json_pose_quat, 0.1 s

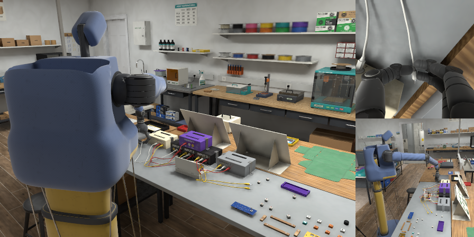R 936 76 23, 0 0 -100, 1 100 0, 3, tips 0 -15 158, 15 7 160, -15 14 160. Base. Camera -1071 -642 890, 93 19 -30, 20 -98 -1
{"arm": {"position": [0.936, 0.076, 0.023], "rotation": [0.001, 0.005, 1.000, 0.001], "gripper": 0.003, "thumb": [0.000, -0.015, 0.158], "index": [0.015, 0.007, 0.160], "middle": [-0.015, 0.014, 0.160]}, "base": [0.000, 0.000, 0.000]}

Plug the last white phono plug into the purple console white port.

{"arm": {"position": [0.932, 0.074, 0.030], "gripper": 0.000, "thumb": [0.000, -0.013, 0.157], "index": [0.015, 0.005, 0.159], "middle": [-0.015, 0.011, 0.159]}}
